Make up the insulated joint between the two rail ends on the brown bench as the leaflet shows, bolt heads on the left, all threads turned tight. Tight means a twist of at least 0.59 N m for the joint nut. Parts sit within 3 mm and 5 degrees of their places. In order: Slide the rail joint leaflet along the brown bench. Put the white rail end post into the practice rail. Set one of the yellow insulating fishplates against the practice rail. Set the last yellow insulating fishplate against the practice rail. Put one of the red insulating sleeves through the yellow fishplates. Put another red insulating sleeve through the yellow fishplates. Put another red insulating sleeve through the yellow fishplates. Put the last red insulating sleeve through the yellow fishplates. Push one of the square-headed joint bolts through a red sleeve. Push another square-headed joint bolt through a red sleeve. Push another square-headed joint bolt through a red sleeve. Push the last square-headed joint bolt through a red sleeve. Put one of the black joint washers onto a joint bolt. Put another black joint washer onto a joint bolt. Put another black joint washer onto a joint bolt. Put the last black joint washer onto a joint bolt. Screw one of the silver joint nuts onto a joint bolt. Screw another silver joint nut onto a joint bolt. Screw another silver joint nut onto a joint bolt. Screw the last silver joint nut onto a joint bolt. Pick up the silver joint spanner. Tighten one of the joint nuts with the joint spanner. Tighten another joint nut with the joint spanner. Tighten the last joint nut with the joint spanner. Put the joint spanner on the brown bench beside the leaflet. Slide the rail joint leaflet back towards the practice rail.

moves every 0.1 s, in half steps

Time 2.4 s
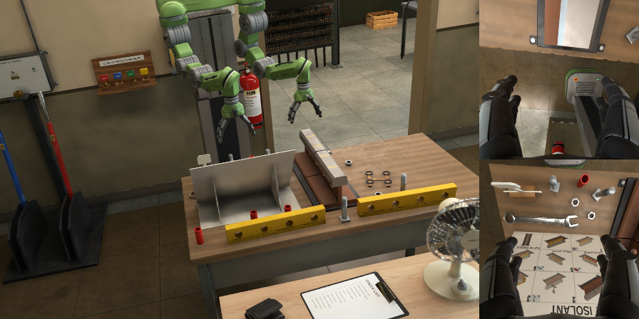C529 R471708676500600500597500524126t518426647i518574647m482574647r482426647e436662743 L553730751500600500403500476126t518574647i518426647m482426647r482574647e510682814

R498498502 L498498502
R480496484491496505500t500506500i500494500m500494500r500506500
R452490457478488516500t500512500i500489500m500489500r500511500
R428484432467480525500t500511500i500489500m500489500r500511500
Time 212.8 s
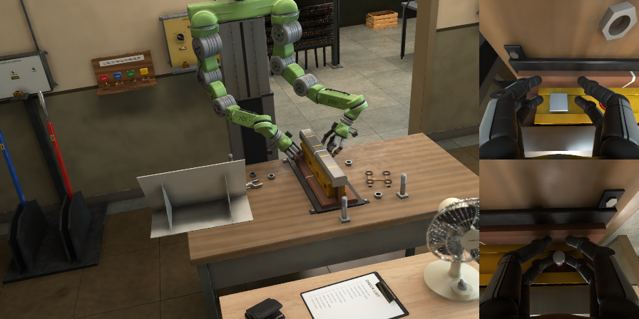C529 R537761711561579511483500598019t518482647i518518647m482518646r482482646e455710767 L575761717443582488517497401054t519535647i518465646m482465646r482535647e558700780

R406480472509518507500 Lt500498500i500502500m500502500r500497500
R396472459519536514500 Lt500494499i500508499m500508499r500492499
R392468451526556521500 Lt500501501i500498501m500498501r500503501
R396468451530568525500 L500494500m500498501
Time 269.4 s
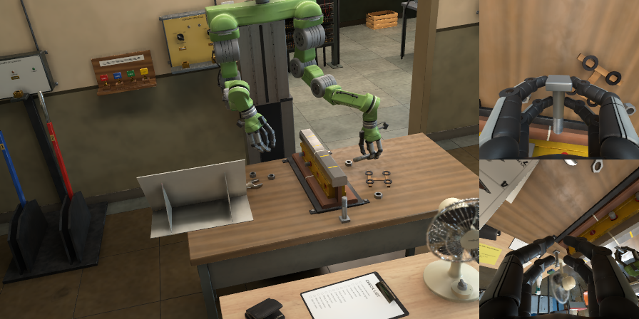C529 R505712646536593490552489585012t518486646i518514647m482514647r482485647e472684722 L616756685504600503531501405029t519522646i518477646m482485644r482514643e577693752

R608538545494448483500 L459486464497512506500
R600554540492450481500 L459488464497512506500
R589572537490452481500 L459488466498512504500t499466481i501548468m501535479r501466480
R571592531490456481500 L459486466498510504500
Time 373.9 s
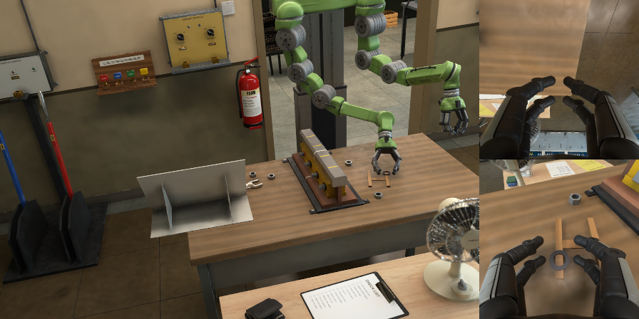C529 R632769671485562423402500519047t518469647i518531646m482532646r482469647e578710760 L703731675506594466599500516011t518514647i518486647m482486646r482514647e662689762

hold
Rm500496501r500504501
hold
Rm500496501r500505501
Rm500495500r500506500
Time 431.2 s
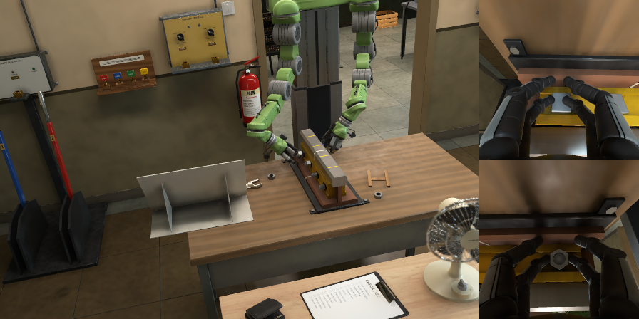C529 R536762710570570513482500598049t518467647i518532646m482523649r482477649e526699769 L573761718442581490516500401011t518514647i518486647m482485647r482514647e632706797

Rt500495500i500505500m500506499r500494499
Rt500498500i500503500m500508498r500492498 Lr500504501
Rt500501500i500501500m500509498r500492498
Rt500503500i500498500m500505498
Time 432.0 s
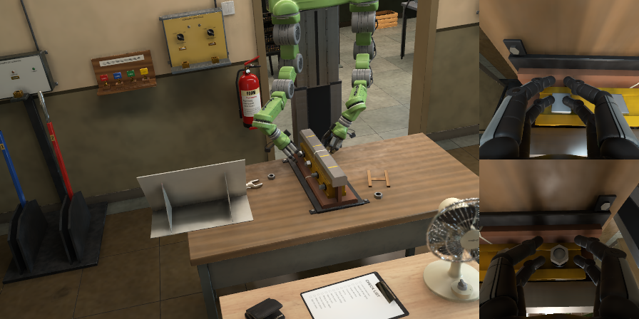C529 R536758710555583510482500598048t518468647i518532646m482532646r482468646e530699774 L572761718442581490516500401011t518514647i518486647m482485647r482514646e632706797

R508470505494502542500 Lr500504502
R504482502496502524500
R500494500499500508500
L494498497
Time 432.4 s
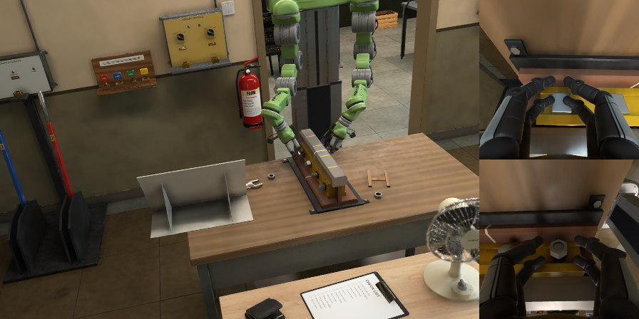C529 R537755711541591507483500599048t518468647i518532646m482532646r482468646e535699780 L572761718442581490516500401011t518514647i518486647m482485647r482514646e632706797

hold
hold
R499500510t500501500m500499500r500501500
R496500518t500505500i500495500m500495500r500505500
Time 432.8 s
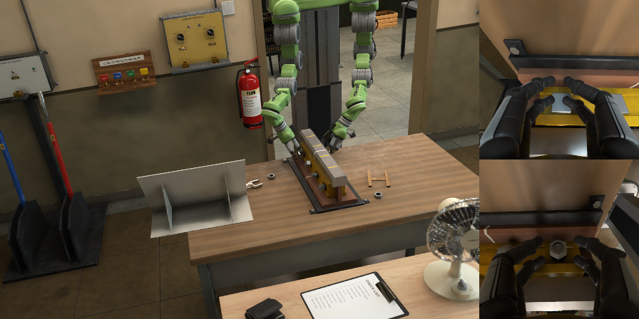C529 R537756711541591507483500599047t518468647i518531646m482532646r482468646e535699780 L572761718442581490516500401011t518514647i518486647m482485647r482514646e632706797

R496500522t500505500 Lr500504502
R496506520t500505500m500495500r500505500
R497538514t500503499i500496499m500496499r500504499
R498568502t500510497i500486496m500486496r500514496
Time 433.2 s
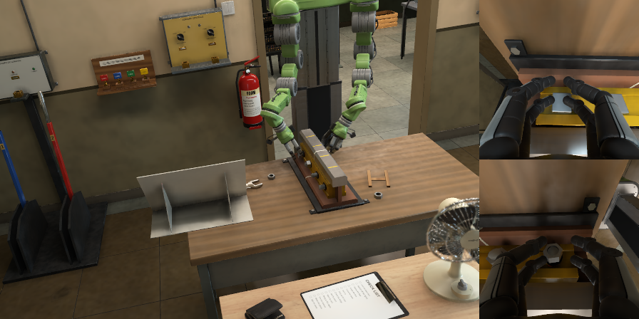C529 R536760714542591507483500599034t518475646i518525646m482525646r482470646e535701782 L573761718442581490516500401011t518514647i518486647m482485647r482515647e632705797

R505560474i500487497m500488497 Lr500503502
R509524453i500491498
R504464458t500493502i500508503m500508503r500497502
R501428486m500509503
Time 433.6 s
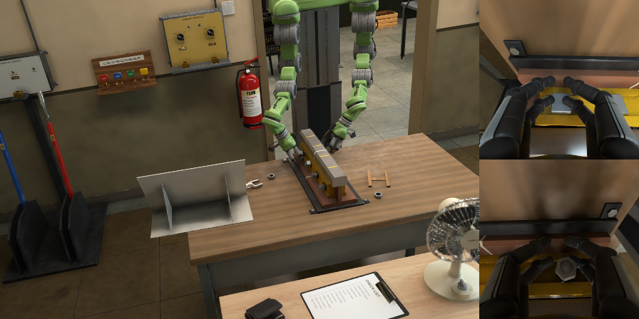C529 R537762707541591508483499598025t518478645i518519645m482529648r482480645e534702776 L573761717442581490516500401011t518514647i518486647m482485647r482513646e632706797

R495436526m500504501
R491474553t500498501i500504501r500496501
R493536548m500496499
R497568514r500499500
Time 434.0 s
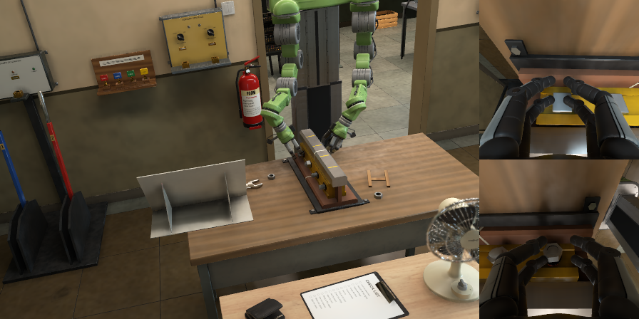C529 R537759714541591506484501599035t518474647i518525647m482527647r482469647e535701783 L573761718442581490516500401011t518514647i518486647m482485647r482516647e632705797

R502562476
R507524450r500507499 Lr500502501
R504464456
R501430488r500501500
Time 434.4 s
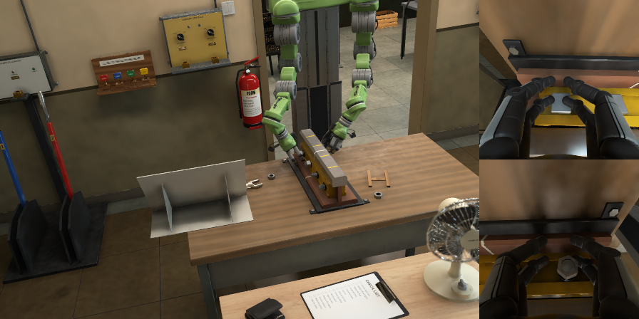C529 R538762707541591508483499599035t518474647i518525647m482532648r482475646e534702776 L573761717442581490516500401011t518514647i518486647m482485647r482513646e632706797

R495438530
R490474555m500491498 Lm500501500
R493536550
R496568516m500499500
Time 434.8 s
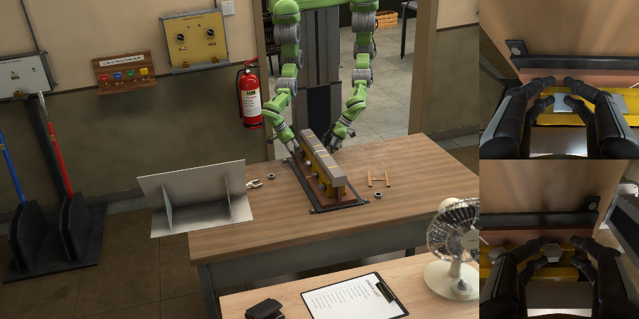C529 R537759714542591506484501599035t518474647i518525647m482525646r482469647e535701783 L573761718442581490516500401011t518514647i518486647m482486647r482516647e632705797

R502562476
R507524450r500507499 Lr500501500
R504464456
R501430490r500501500 Lr500502501
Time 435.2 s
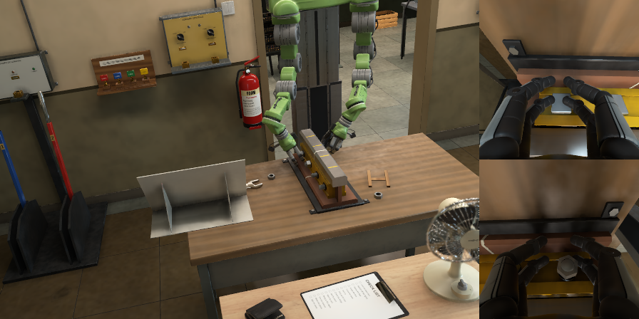C529 R538761707541591508483499599035t518474647i518525647m482532648r482475646e534702776 L573761717442581490516500401011t518514647i518486647m482486647r482514646e632706797

R495438530
R490476555m500491498 Lr500503502
R493536548
R496568516m500499500
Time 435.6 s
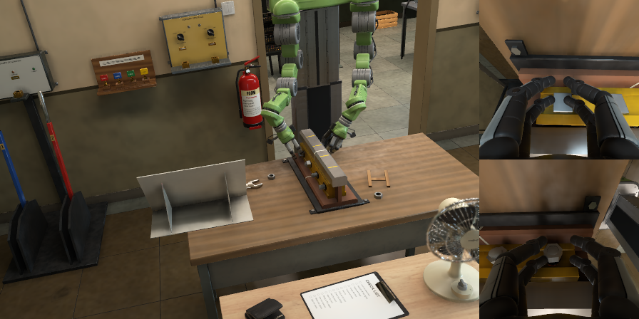C529 R537759714542591506483501599035t518474647i518525647m482525647r482470647e535701783 L573761718442581490517500401011t518514647i518486647m482486647r482516647e632705797

R502562476 Lr500500501
R507524450r500507499 Lr500499500
R504464456
R501430490r500501500
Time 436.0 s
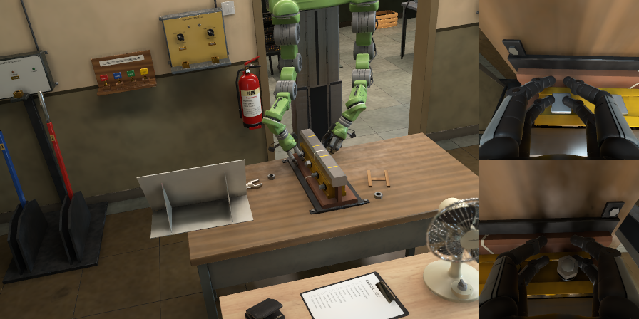C529 R538761707541591508483499598035t518474647i518525647m482532648r482475646e534702776 L573761717442581490516500401011t518514647i518486647m482485647r482513646e632706797

R495438530
R490474555m500491498r500499500
R493536550 Lr500501501
R496568516m500499500
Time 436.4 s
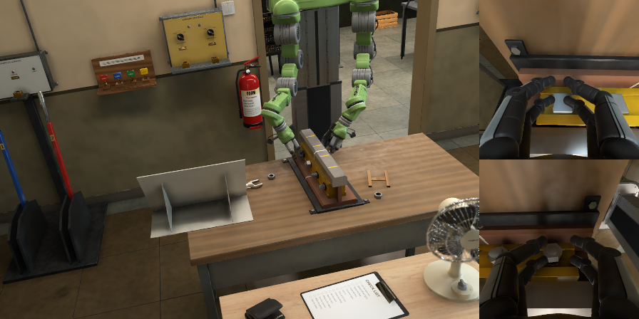C529 R537759714542591506483501599035t518474647i518525647m482525647r482470647e535701783 L573761718442581490517500401011t518514647i518486647m482486647r482516647e632705797

R502564476r500503500
R507524450r500507500 Lr500499501
R504464456 Lr500500501
R501430490r500501500
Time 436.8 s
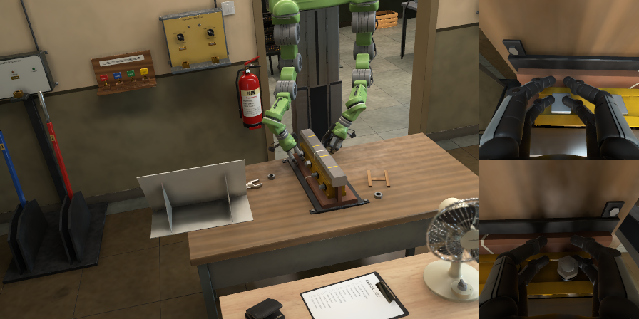C529 R538762707541591508483499598035t518474647i518526647m482532648r482475647e534702776 L573761717442581490516500401011t518514647i518486647m482485647r482513646e632706797

R495438530
R490474555m500491498 Lm500501499
R493536548
R496568516m500499500
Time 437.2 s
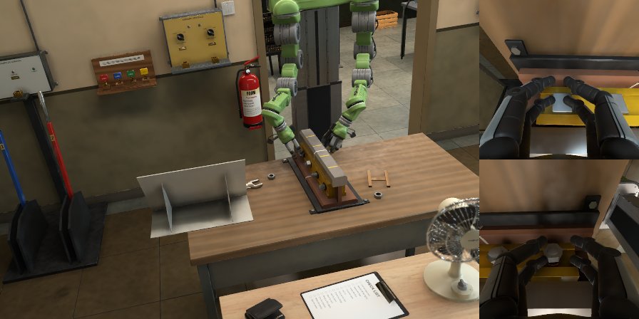C529 R537759714542591506483501599035t518474647i518526647m482525647r482470647e535701783 L573761718442581490517500401011t518514647i518486647m482486646r482515647e632705797

R502562476
R507524450r500507499
R504464456r500503499
R501432490
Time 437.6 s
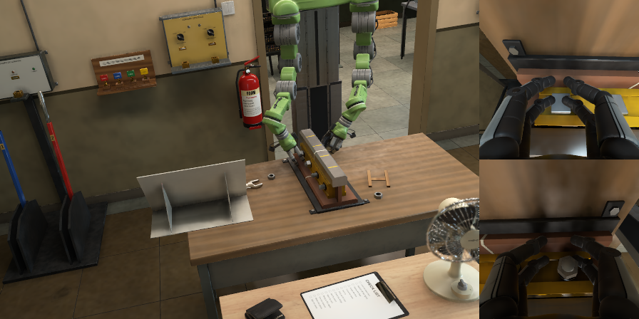C529 R538761707541591508483499599035t518474647i518526647m482532648r482475646e534702776 L573761717442581490517500401011t518514647i518486647m482486646r482513646e632706797

R495438530m500496499 Lr500502501
R490474555m500491497r500499500
R491534547 Lr500502501
R496570516m500499500
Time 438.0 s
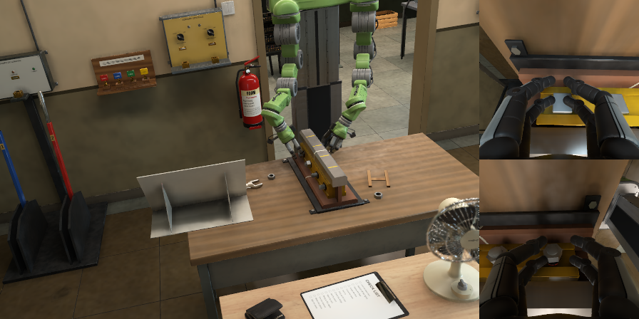C529 R537757714541591506483501599035t518474647i518526647m482525646r482472647e535701783 L573761718442581490516500401011t518514647i518486647m482486646r482515647e632705797

R502562476r500503500
R507524450r500507500
R506464456
R503432490r500501500
